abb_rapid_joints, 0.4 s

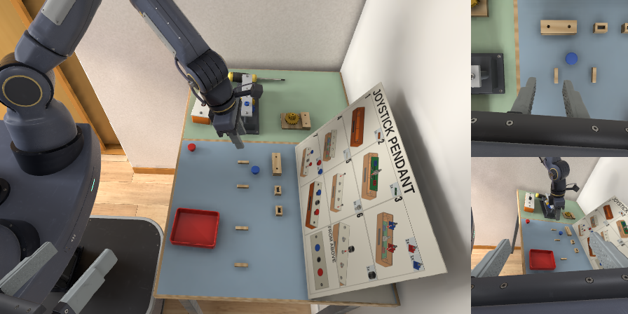R joints 35 -6 1 125 53 80 27, 330 -192 1121, 32 89 -32, 90 -18 40, 110. L joints 26 42 38 102 109 -44 46, 546 200 896, 34 -4 -94, -9 -100 0, 37. Torso joints 515. Base. Camera 543 -302 1524, -1 57 -82, 100 4 1
T_ROB_R: MoveAbsJ [34.8,-5.8,0.5,124.9,52.6,80.4,26.9], vmax, fine, tool0;
T_ROB_R: g_MoveTo 110.0;
T_ROB_L: MoveAbsJ [26.1,42.3,37.8,101.7,109.3,-43.7,45.5], vmax, fine, tool0;
T_ROB_L: g_MoveTo 36.8;
Set_torso [514.5];
Set_base [0.0,0.0,0.0];

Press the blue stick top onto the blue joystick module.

T_ROB_R: MoveAbsJ [34.8,-5.8,0.5,124.9,52.6,80.5,26.8], vmax, fine, tool0;
T_ROB_L: MoveAbsJ [20.9,49.2,36.4,96.8,106.2,-43.4,44.7], vmax, fine, tool0;
Set_base [0.1,0.0,0.0];
